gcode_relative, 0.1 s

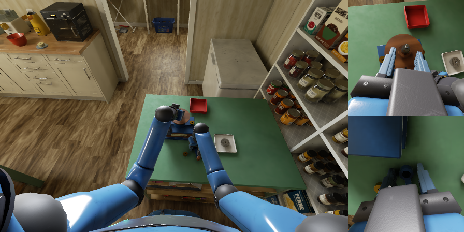R 523 -104 13, 5 2 -100, 25 -97 -1, 48. L 621 11 238, 66 -24 -71, -35 -94 0, 44. Base. Camera 105 4 864, 61 4 -79, 6 -100 0

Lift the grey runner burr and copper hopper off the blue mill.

T2 G91 G1 X1.3 Y-0.4 Z-0.2
